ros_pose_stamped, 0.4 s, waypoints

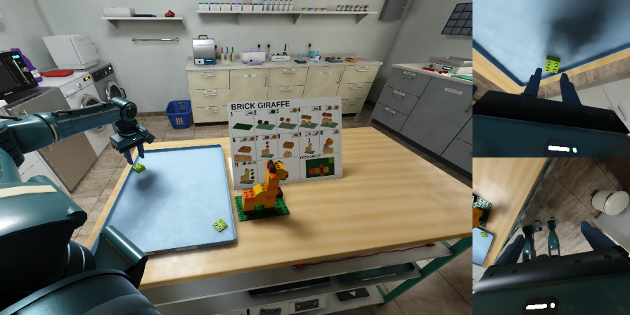R 422 -201 315, 0 0 -100, 0 -100 0, 110. L 370 672 67, 1 22 -98, -100 1 0, 36. Base. Camera 103 47 483, 68 43 -59, 54 -84 0
right_pose: {position: {x: 0.4217, y: -0.2009, z: 0.3155}, orientation: {x: 1.000, y: 0.000, z: 0.000, w: 0.000}}
right_gripper: {position: 0.1100}
left_pose: {position: {x: 0.3702, y: 0.6719, z: 0.0665}, orientation: {x: -0.700, y: 0.706, z: 0.077, w: 0.081}}
left_gripper: {position: 0.0365}
base: {forward: 0.0000, left: 0.0000, turn_left: 0.000}

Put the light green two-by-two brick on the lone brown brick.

left_pose: {position: {x: 0.3685, y: 0.6716, z: 0.0258}, orientation: {x: -0.700, y: 0.706, z: 0.077, w: 0.081}}
base: {forward: -0.0001, left: 0.0000, turn_left: 0.000}
